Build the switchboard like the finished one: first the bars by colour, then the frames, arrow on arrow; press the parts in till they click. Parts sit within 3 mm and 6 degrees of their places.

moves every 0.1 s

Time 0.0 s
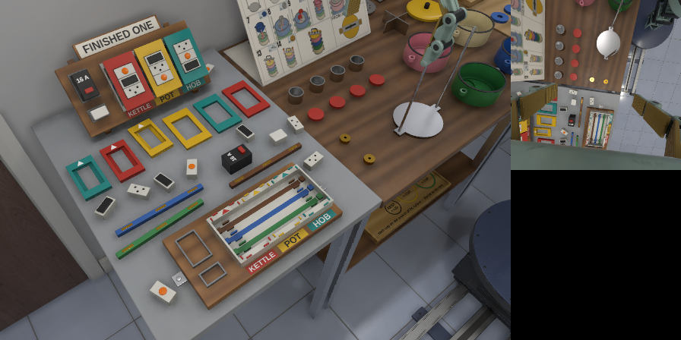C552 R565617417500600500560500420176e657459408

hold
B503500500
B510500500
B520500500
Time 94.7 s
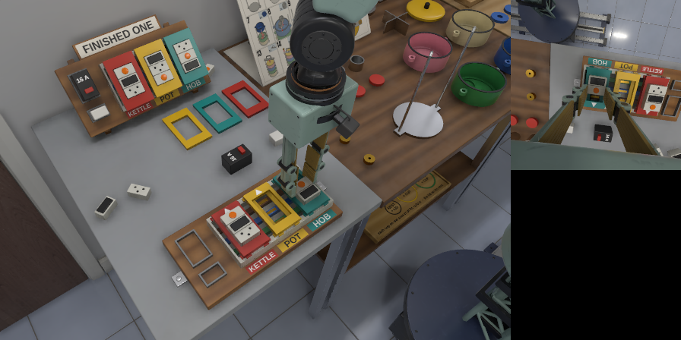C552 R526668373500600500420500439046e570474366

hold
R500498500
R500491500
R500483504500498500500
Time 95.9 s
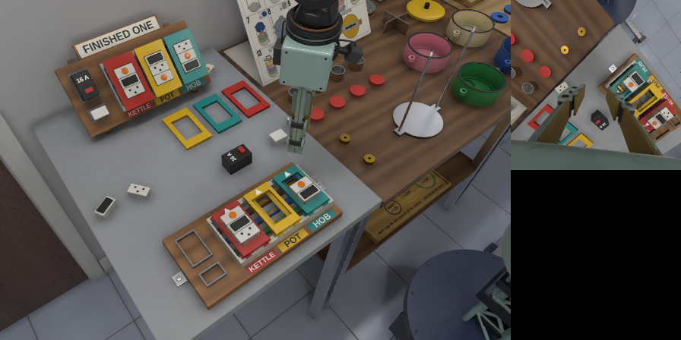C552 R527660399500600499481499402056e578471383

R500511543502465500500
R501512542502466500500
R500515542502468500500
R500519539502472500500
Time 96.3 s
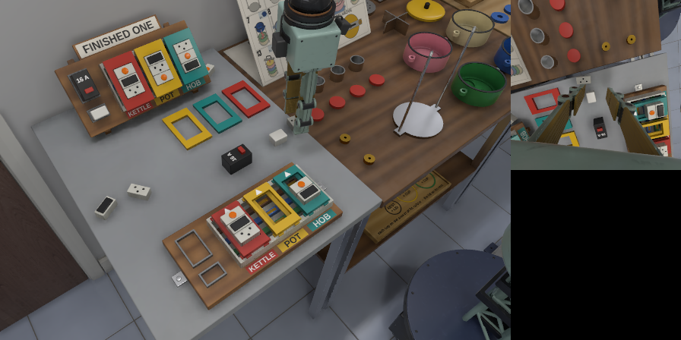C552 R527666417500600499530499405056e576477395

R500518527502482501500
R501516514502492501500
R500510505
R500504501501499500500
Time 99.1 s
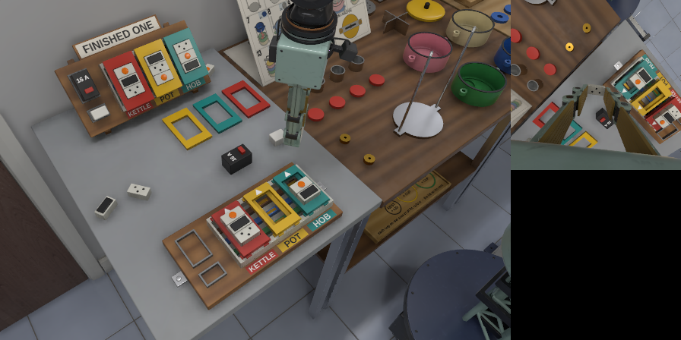C552 R525660399500600501468501405043e577471381

R497494463499533500500
R497497463499532500500
R496500465499529500500
R497504469498524500500
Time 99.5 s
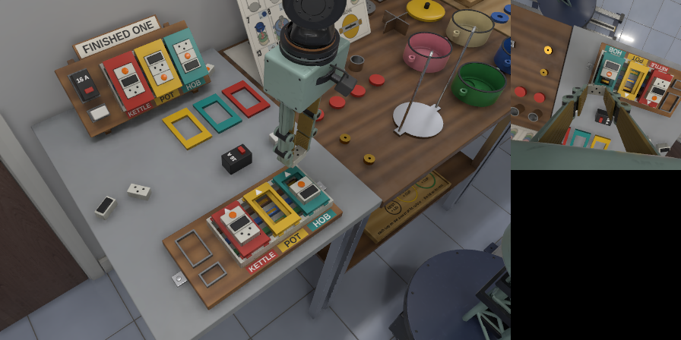C552 R523659384500600502429501429043e576469371

R498508479498515500500
R499511489
R500508497499502500500
hold
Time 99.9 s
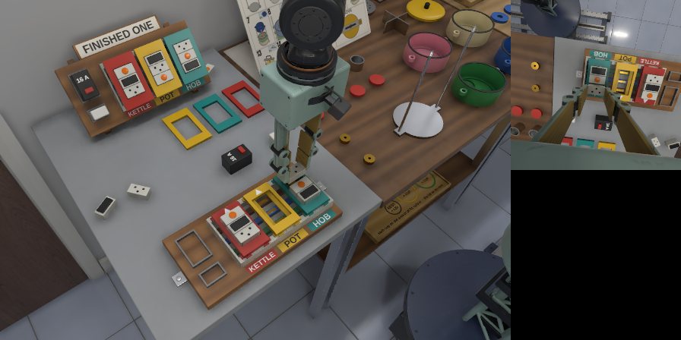C552 R523662378500600501420501440043e573471368

hold
hold
R500505500
R500509499499499501500
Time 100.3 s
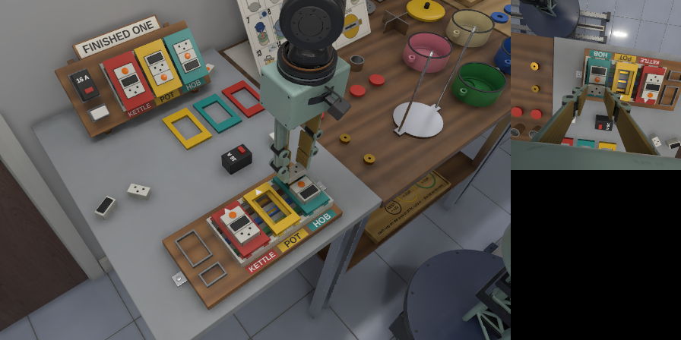C552 R523663378500600500420500440043e572472368

R500510499
R501506500
R500504500
R500503500
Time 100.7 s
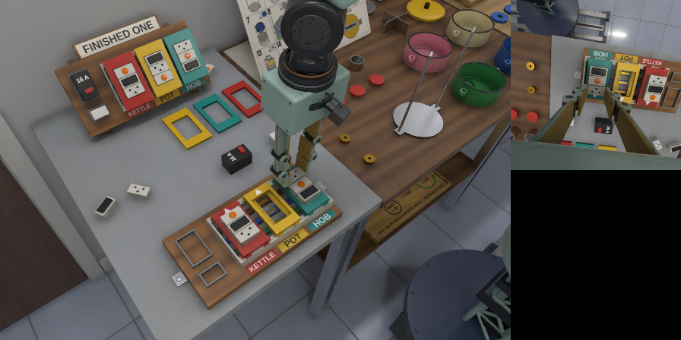C552 R523666378499600499420499439043e571474369

R501502500
hold
R501502501
R501502501
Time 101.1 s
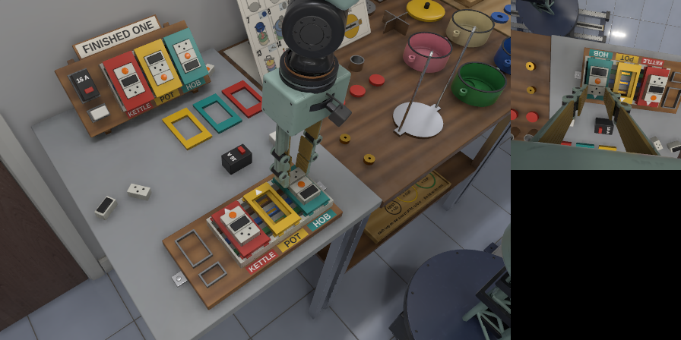C552 R523667378499600499420499439043e570474369

R500503500
R500504499
hold
hold
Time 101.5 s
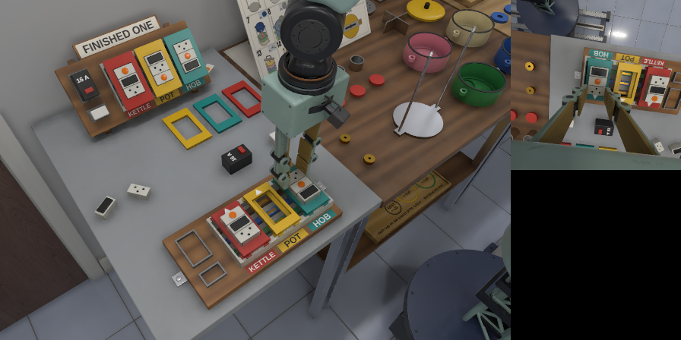C552 R523667378500600500420499439043e569475369

hold
hold
R499505500
R499509500
R500512500
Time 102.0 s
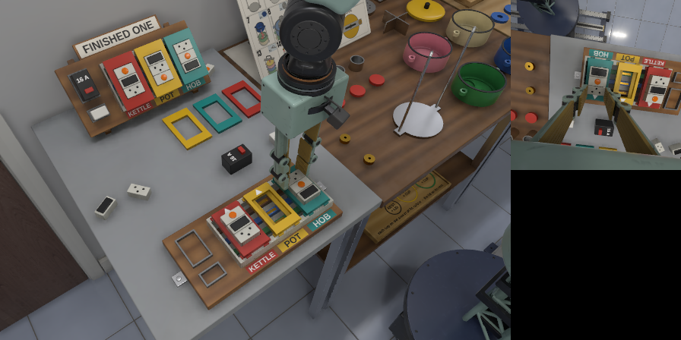C552 R523668378500600500420500439043e569475369

R500515500
hold
hold
R500509500
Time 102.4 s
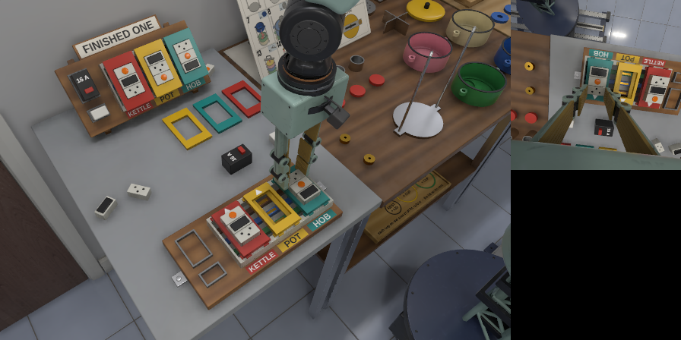C552 R523668378500600499420499439043e569475369

R500504500
R500503500
hold
hold
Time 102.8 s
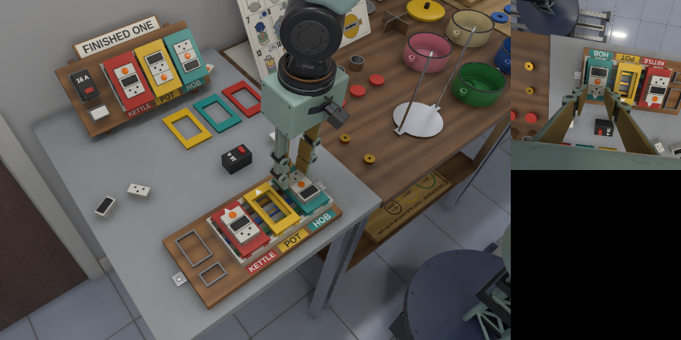C552 R523668378500600499420499439043e569475369

R500500500
hold
hold
hold
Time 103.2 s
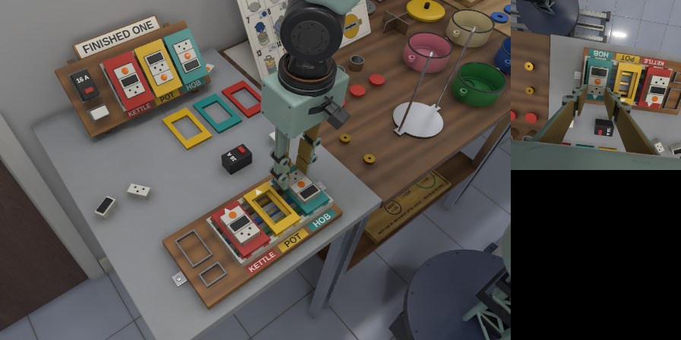C552 R523668378499600499420499439043e569475369

R500500500500500500510
R500500500500500500509
hold
hold
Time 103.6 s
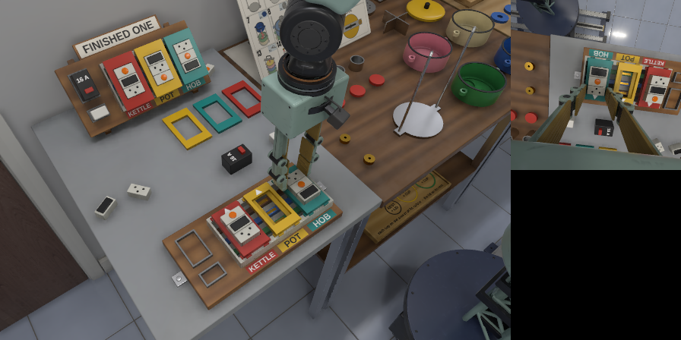C552 R523668378500600499420499439052e569475369

R500498500
R500491500
R498483507500505500500
R493474523500517499500
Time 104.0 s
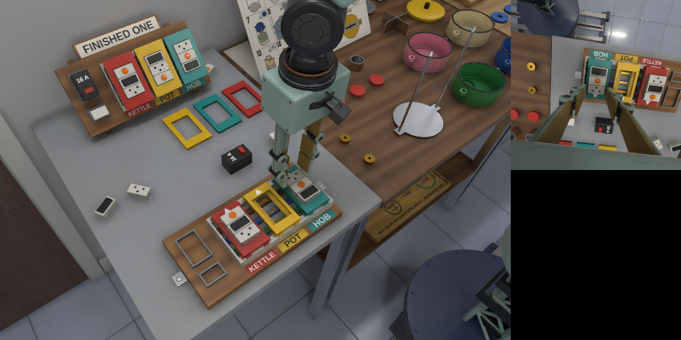C552 R523664379499600500419499441052e572473369

R487474540499528499486
R483481551498536499500
R482492556497539499500
R480499560497540499500
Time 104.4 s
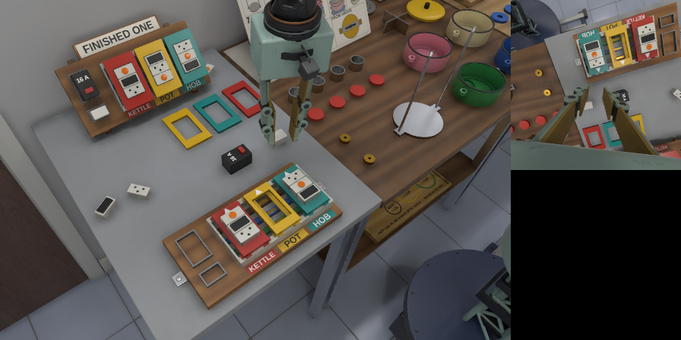C552 R517656398500600497401500485038e576471381

R479501561498539500500
R477503561499537501500
R476505560500534501500
R475507560501529501500
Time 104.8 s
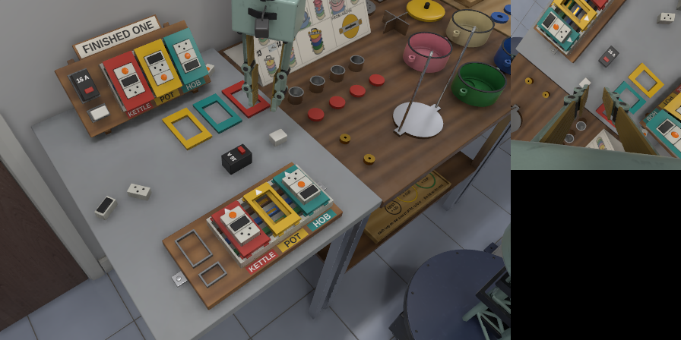C552 R508657423498600493408501538038e574479398

R474509560501524501500
R473510559501519502500
R471512558501514502500
R469514556502507502500
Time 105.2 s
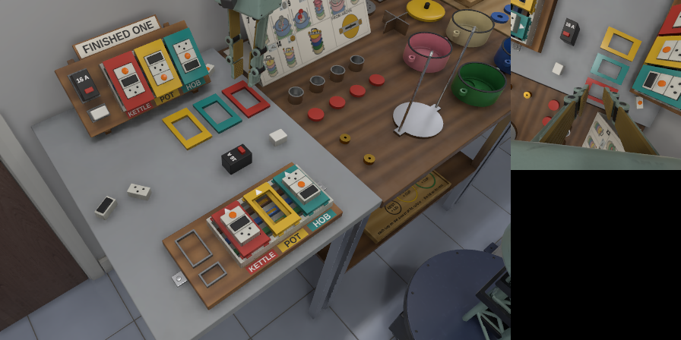C552 R497660448497600492422502563038e570491412

R467516554
R464518551502500502500
R463519546
R463520537
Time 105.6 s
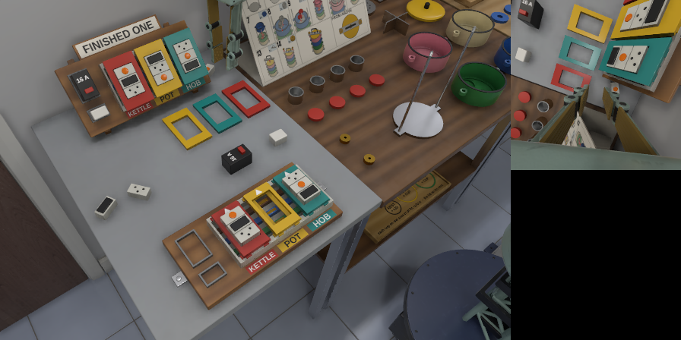C552 R483667469497600492424503565038e563509425

R469518526
R479512515
R489507507
R495502502
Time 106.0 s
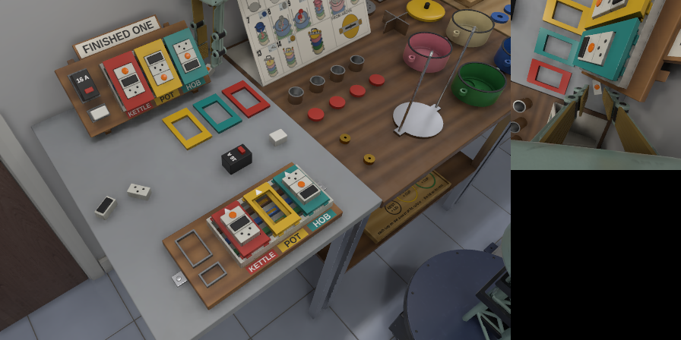C552 R474672477496600493424502565038e558521429

R498501500
hold
hold
R499508500
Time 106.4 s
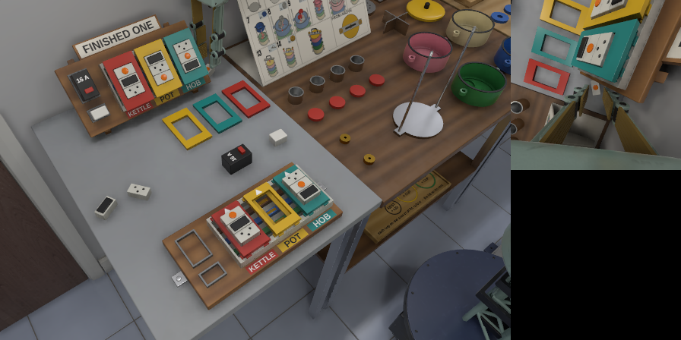C552 R473672477495600494424500565038e558520428

R499515499501500501500
R499517499
R499512499
R499507500
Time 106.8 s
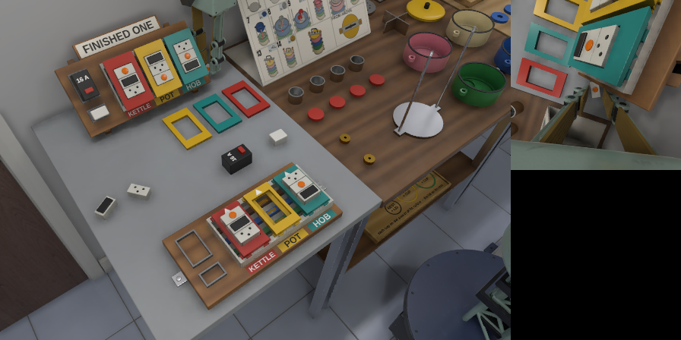C552 R473678477494600495424499565038e556523429

R500504500500500500462
hold
hold
hold
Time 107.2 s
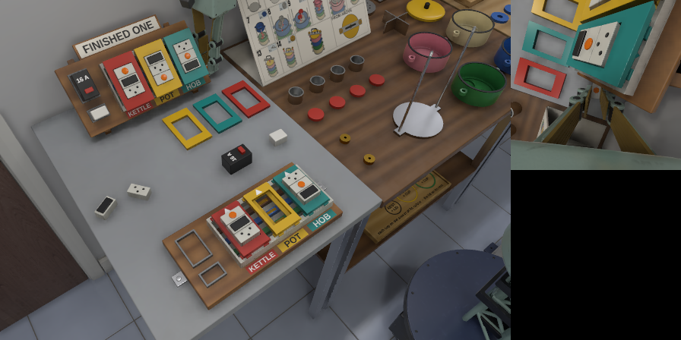C552 R473678477494600495424499565022e556523429

hold
hold
R501499499
R503493500
